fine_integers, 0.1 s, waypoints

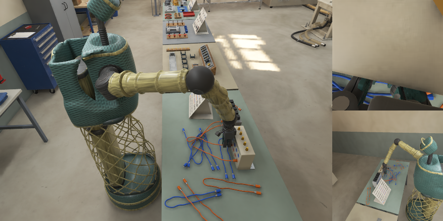R 744 -328 63, 6 -1 -100, -9 -100 1, 15. Base. Camera 307 -1196 1141, 4 76 -65, 99 -10 -5
74373,-32806,6257,31276,-1424,983,1456,0,0,0

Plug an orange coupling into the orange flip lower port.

74206,-32773,6283,31271,-1408,1098,31,-8,2,-2
